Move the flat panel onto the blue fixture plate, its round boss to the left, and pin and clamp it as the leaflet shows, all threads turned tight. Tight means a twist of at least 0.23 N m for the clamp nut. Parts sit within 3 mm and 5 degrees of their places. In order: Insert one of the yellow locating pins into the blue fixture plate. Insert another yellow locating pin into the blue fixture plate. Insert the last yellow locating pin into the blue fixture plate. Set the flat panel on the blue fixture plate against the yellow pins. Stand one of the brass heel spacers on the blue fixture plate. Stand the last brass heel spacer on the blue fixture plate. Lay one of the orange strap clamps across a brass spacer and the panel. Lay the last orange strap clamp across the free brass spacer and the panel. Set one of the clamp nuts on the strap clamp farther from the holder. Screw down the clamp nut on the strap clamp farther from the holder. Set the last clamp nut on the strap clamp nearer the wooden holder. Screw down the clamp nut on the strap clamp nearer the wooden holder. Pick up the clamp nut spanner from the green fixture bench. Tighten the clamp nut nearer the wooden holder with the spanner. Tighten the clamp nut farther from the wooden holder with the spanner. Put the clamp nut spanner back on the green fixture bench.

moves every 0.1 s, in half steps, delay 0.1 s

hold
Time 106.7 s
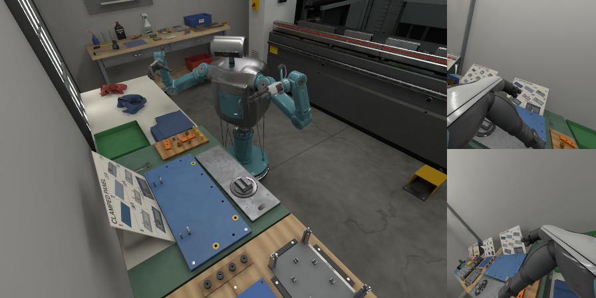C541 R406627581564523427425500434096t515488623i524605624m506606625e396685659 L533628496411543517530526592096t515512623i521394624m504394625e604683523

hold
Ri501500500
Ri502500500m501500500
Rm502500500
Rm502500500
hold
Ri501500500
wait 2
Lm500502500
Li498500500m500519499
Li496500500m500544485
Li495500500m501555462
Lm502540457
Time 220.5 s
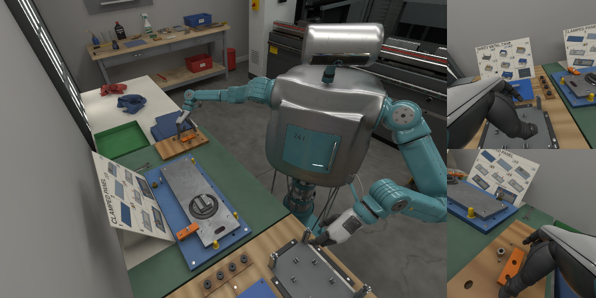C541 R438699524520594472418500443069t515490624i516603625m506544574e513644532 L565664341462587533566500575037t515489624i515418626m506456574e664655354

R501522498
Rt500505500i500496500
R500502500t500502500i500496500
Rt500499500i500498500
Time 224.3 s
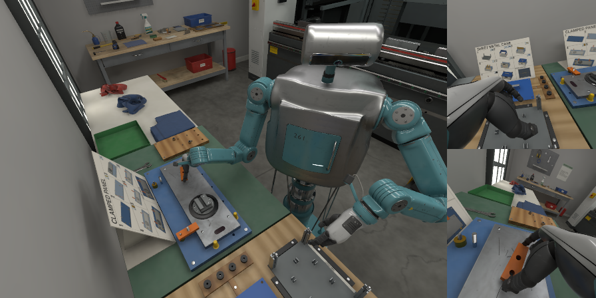C541 R444695442465593493480500598055t515500625i515595626m506545563e520681460 L564664341463587533566500575037t515489624i515418626m506456574e664655354

R502518501498502499500
R502514501
R500508500500500500500
hold
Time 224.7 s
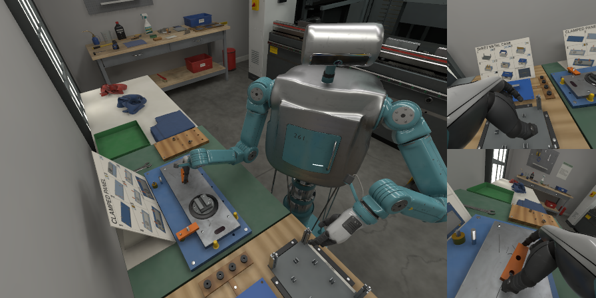C541 R444698442465593493481501598056t515499625i515595626m506545563e521682460 L564664341463587533566500575037t515489624i515418626m506456574e664655354

hold
Rt502521500i501480501
Rt500507501i500493501
Rt500499500i500501500
Rt500499500i500501500
Rt500499500i500502500
Rt500498500i500502500
Rt500494499i501505499m500500502
Rt500494499m500499505
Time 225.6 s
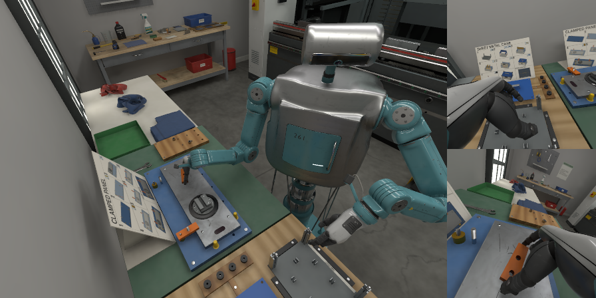C541 R444698442465593493480500598061t516496624i515599626m506545563e521682460 L565664341463587533566500575037t515489624i515418626m506456574e664655354

Rm500498507
Ri500502500m500499507
Rm500500506
Rt500499500
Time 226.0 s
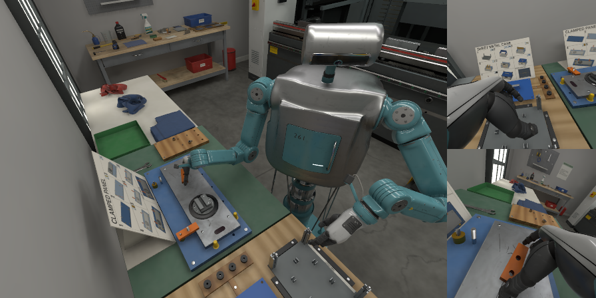C541 R444698442465593493480500598068t516490624i516603624m506543570e521682460 L565664341463587533566500575037t515489624i515418626m506456574e664655354

hold
hold
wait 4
R500496500
R500488500
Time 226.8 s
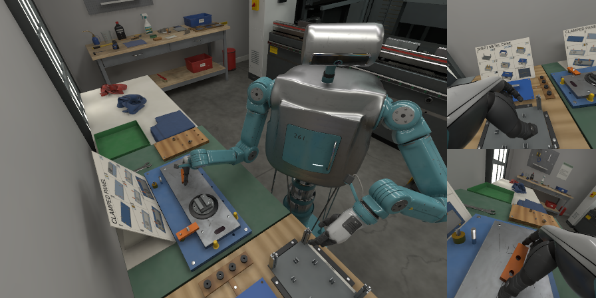C541 R444698442465593493480500598068t515489623i516602625m506543574e521682460 L565664341463587533566500575037t515489624i515418626m506456574e664655354

R500478500500498500500t500506501i500498500
R501476503499482502500t500511501i500492500
R499478506499462502500t500514501i500490500
R497486510498438503500t500512500i500492499e516508582
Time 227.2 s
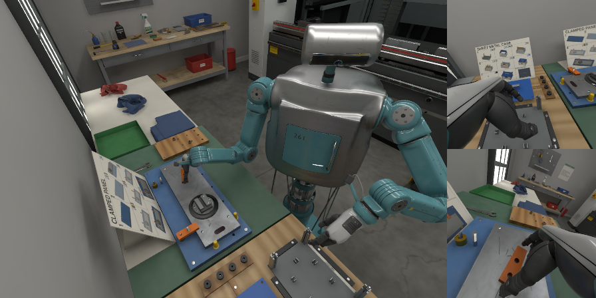C541 R444694442465593491475500597060t516495625i515598626m506543574e521682461 L564664341463587533566500575037t515489624i515418626m506456574e664655354

R496492511497418505500t499510500i499491500e519502616
R496494511494410506500t499511500i499488500e518490639
R495494509492408505500t500511500i500489500e512476640
R495494509492408505500t500509500i500490500e505462633
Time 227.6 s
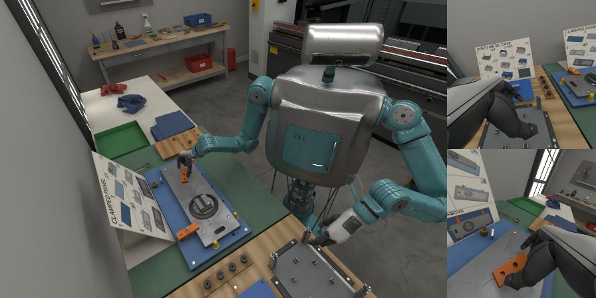C541 R444692444472592472429500571039t515510625i515584626m506543574e524682482 L565664341462587533566500575037t515489624i515418626m506456574e664655354

R493494508493408503500t501504499i501495499e494448627
R493494508492412502500t500498500i500498500
R493494508490418501500t500501500i500499500
R493494508491438499500t500507499i500491499m500500499
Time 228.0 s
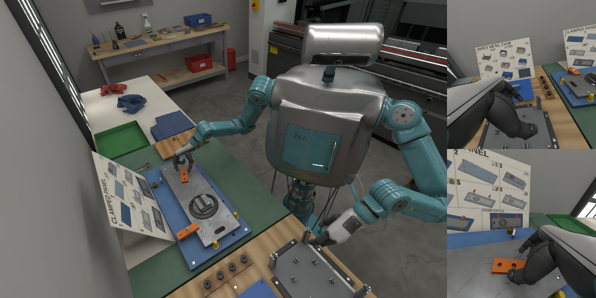C541 R444691444495590457401500513027t515517624i515575625m506543574e522672508 L565664341462587533566500575037t515489624i515418626m506456574e664655354

R492494505494460499500t500502500i500499500m500500501
R495498504497482501500t500501500m500500501
hold
hold
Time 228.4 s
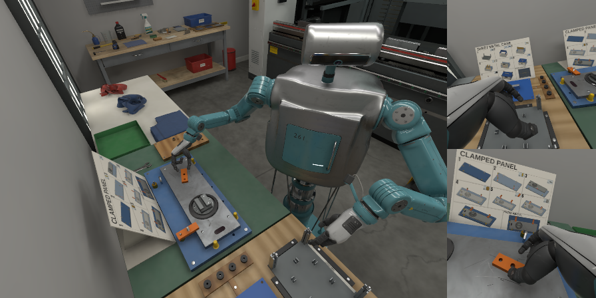C541 R443690445509589455402500480024t515520624i515574625m506543574e518663518 L564664341463587533566500575037t515489624i515418626m506456574e664655354

R500500500498500499500
hold
hold
R501508494
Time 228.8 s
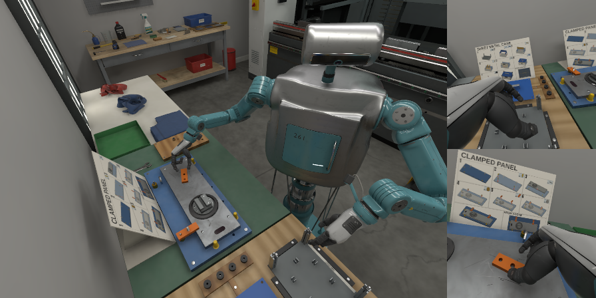C541 R443690445510588454402500480024t515519624i515574625m506543574e518663518 L564664341463587533566500575037t515489624i515418626m506456574e664655354

R501516487
R501528487500502500500
R503536490t500503500i500497500
R503532495t500505500i500495500
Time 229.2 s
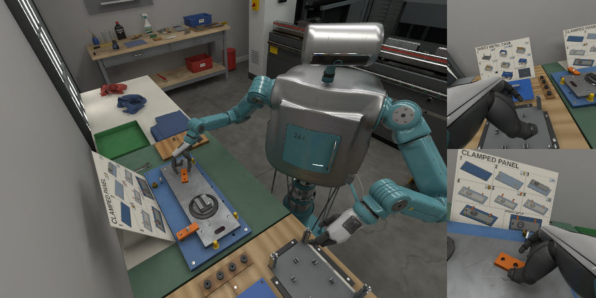C541 R443694443510588454402500481024t515519624i515574625m506543574e518665517 L564664341463587533566500575037t515489624i515418626m506456574e664655354

R501522498i500495500
Rt500504500i500495500
Rt500504500i500495500
R499502502t500504500i500495500
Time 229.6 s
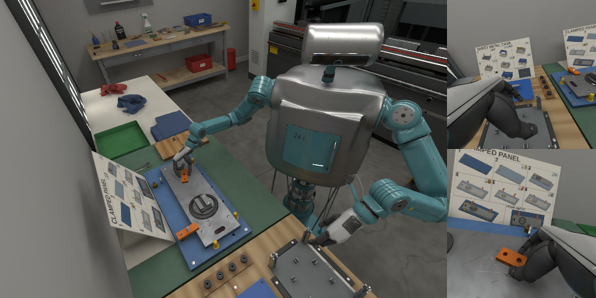C541 R444698443509588454402500481018t515524624i515569626m506543574e519666515 L565664341462587533566500575037t515489624i515418626m506456574e664655354

Rt500501500i500499500
Rt500509498i501490498m500500499
Rt501519495i502481494m500500497
Rt502526491i504474490
Rm500500497
Rt502527491i504474490m500500497
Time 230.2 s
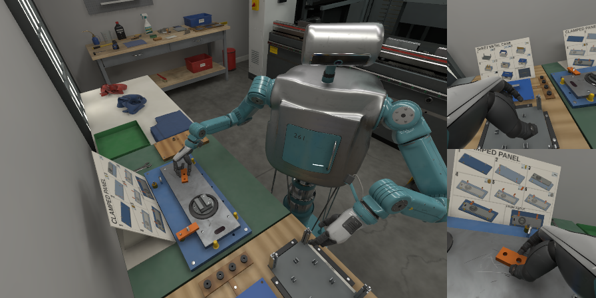C541 R444698443509588454402500481013t516527624i517565625m506543572e519666515 L565664341462587533566500575037t515489624i515418626m506456574e664655354

R500496500t501526491m500500497
R500486500m500500497
R498470499501504503500t502523493i499477492m500500497
R494456499499510502500t505519494i498480493m500500497
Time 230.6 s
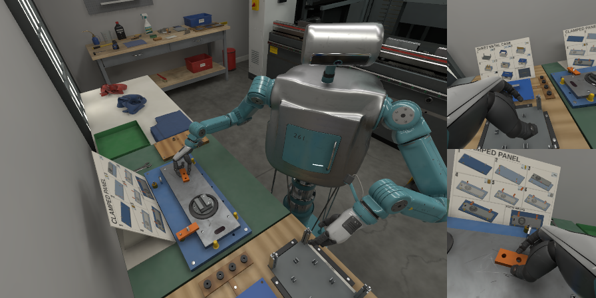C541 R444697443509588454402501481012t513528624i520565626m506543568e519666516 L564664341463587533566500575037t515489624i515418626m506456574e664655354

R478456501500528500500t507522493i500478492m500500497
R459464503500552500500t506525492i504475491m500500497
R444474504500572500500t504526491i505474490m500501498
R440482504498584499500m500501498
